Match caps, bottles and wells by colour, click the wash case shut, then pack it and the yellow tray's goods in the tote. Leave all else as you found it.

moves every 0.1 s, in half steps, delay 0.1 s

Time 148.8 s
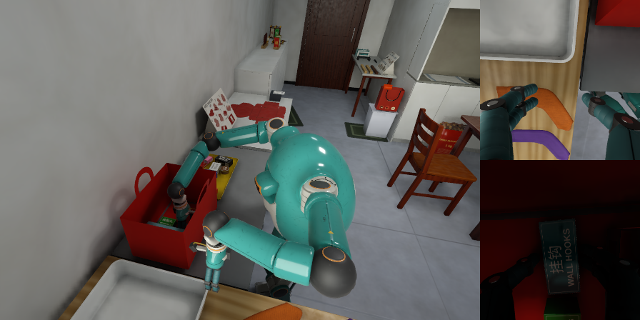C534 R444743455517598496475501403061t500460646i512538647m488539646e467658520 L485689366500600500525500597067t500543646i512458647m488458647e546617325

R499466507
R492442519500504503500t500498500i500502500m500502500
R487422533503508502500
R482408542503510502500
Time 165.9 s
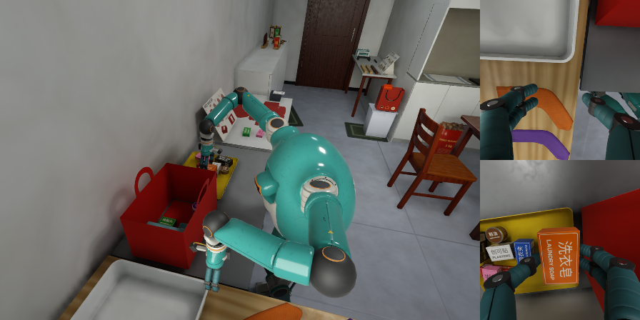C534 R461697522500600499468499405051t500465646i512534647m488534646e503623583 L485689366500600500525500597067t500543646i512458647m488458647e546617325

R475408467501492498500
R463422450501494498500e453480460
R452438436500494500500e441480445
R445462428
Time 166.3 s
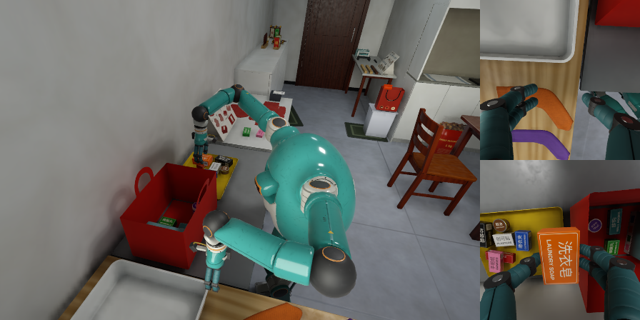C534 R454678513500600499473499404051t500465646i512534646m488534646e497618578 L485689366500600500525500597067t500543646i512458647m488458647e546617325

R439482423
R439512423
R440530424
R447548429
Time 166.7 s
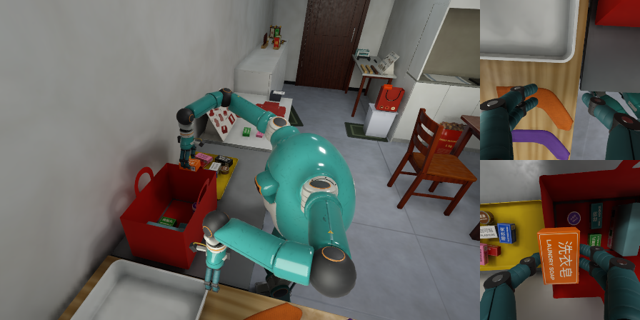C534 R443676499501600499474500403051t500465646i512534646m488534646e482618563 L485689366500600500525500597067t500543646i512458647m488458647e546617325

R450560434499498502500
R455570441e462532436
R458576446
R460580450
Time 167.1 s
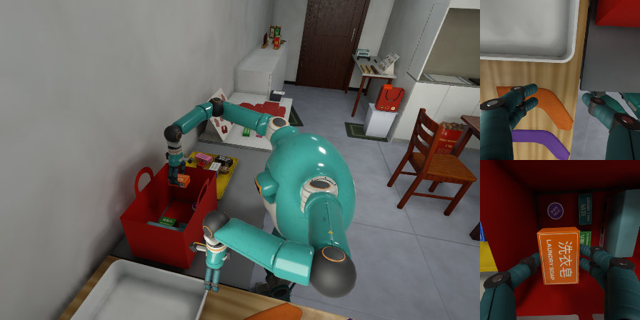C534 R430691482501600500475500403051t500465646i512534646m488534646e472625547 L485689366500600500525500597067t500543646i512458647m488458647e546617325

R462582452
R465584454500500500500
R467586455
R465586457
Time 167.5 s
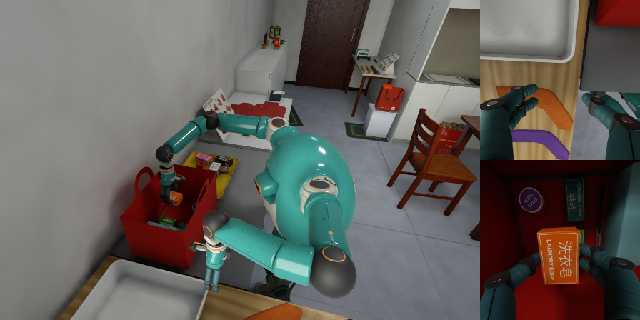C534 R422709472501600500475500403051t500465646i512534646m488534646e466636533 L485688366500600500525500597067t500543646i512458647m488458647e546617325

R468584459e494548431
R475572470
R482558478
R490542490
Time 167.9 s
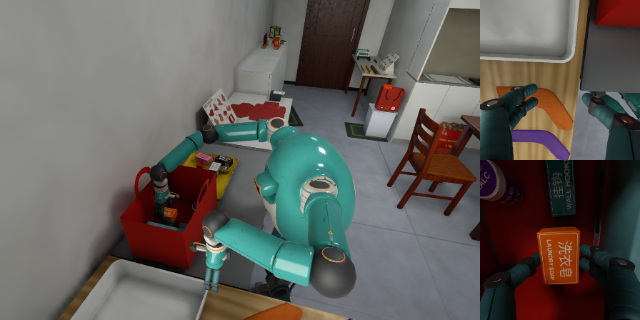C534 R416727464501600500475500403051t500465646i512534646m488534646e465647518 L485689366500600500525500597067t500543646i512458647m488458647e546617325

R498528496
R500514500
hold
hold
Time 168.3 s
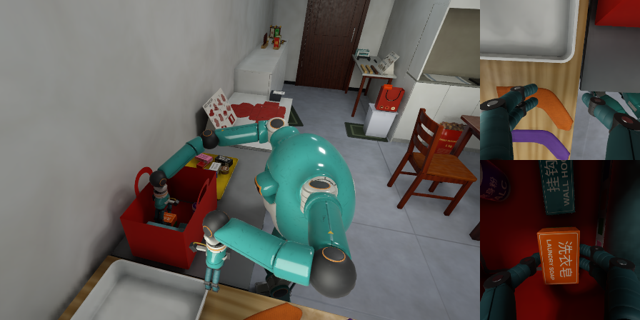C534 R415732463500600500475500403051t500465646i512534647m488534646e465652515 L485688366500600500525500597067t500543646i512458647m488458647e546617325

hold
R500502500
R500506500
R502510501
R500498500
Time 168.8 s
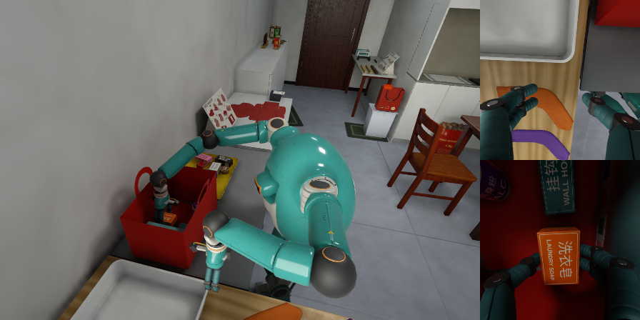C534 R415733463500600500475500403051t500465646i512534646m488534646e466652515 L485688366500600500525500597067t500543646i512458647m488458647e546617325

hold
hold
hold
hold
hold
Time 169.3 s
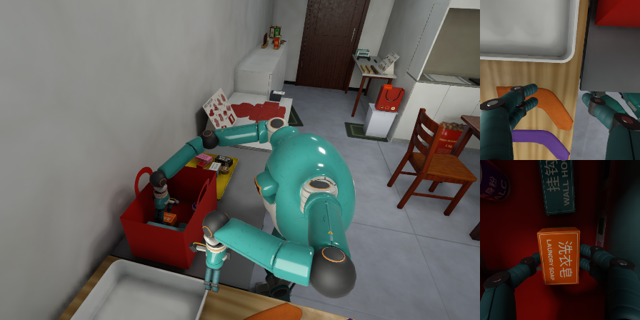C534 R415732463500600500475500403051t500465646i512534646m488534646e465652515 L485689366500600500525500597067t500543646i512458647m488458647e546617324

R502500501t500506499i500495500m500495500
Rt500501500i500499500m500499500
R500498500t500499500i500501500m500501500
Rt500497500i500502500m500502500
Rt500496500i500504500m500504500
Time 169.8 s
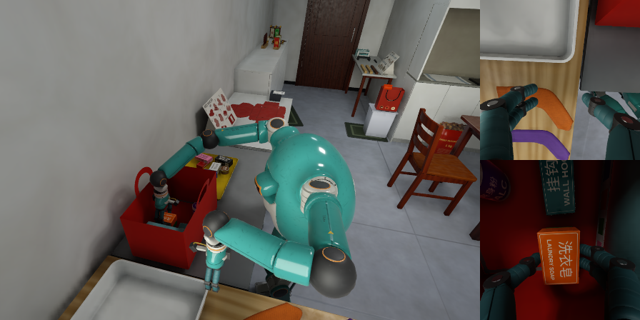C534 R416732463500600500475500403054t500464646i512535647m488535647e465652515 L485688366500600500525500597067t500543646i512458647m488458647e546617325

Rt500494500i500506500m500506500
hold
hold
hold
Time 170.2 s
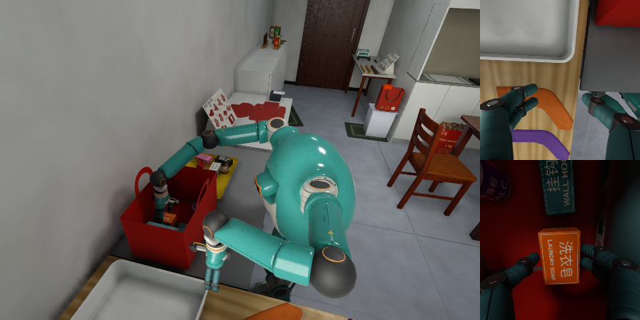C534 R416732463500600500475500403064t500459646i512540647m488540647e465652515 L485689366500600500525500597067t500543646i512458647m488458647e546617325

hold
hold
hold
R502488501
R503470505
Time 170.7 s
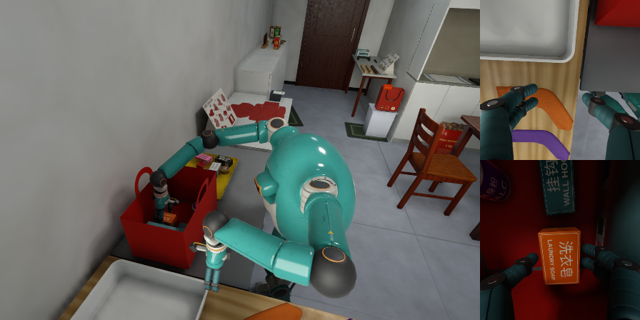C534 R416732463500600500475500403066t500458646i512541647m488541647e465652515 L485689366500600500525500597067t500543646i512458647m488458647e546617325

R509448515
R519432528
R524418540500502500500
R529412544e506440566
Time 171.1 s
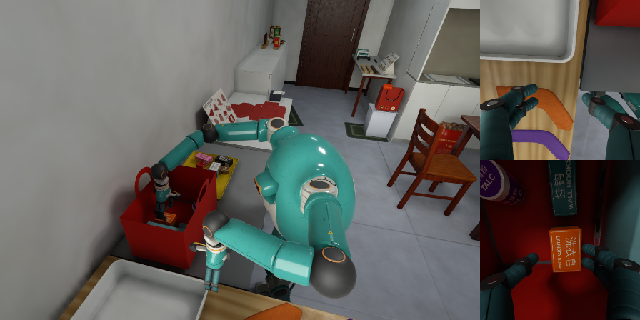C534 R418722466500600500475500403066t500458646i512541647m488541647e465646522 L485689366500600500525500597067t500543646i512458647m488458647e546617325

R531410545e511438563
R529410547
R530412549
R530414555500502497500
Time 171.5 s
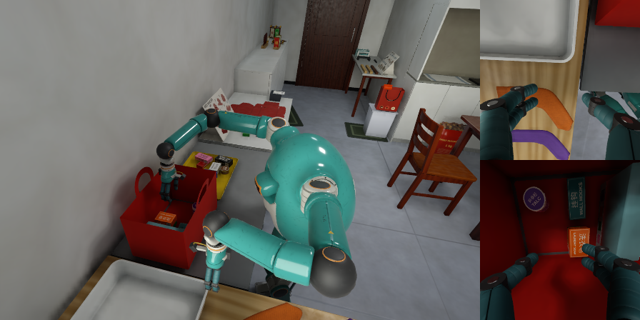C534 R424702476500600499474499403066t500458646i512541647m488541647e467633537 L485689366500600500525500597067t500543646i512458647m488458647e546617325

R530422562500504497500
R529428569500504497500
R529440579498506496500e542466569
R527454588498508496500e544470566
